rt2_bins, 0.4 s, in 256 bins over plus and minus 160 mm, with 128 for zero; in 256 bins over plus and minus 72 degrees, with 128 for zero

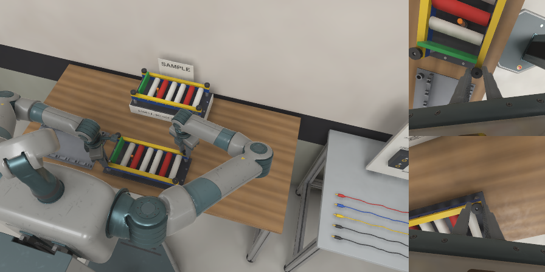R 532 -178 894, 0 0 -100, -40 -92 0, 27. L 386 151 895, 0 0 -100, -89 -46 0, 26. Base. Camera -145 -449 2235, 50 14 -86, 28 -96 1

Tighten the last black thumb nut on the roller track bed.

0 128 128 129 128 128 45 254 128 129 128 128 128 69 254 128 128 128
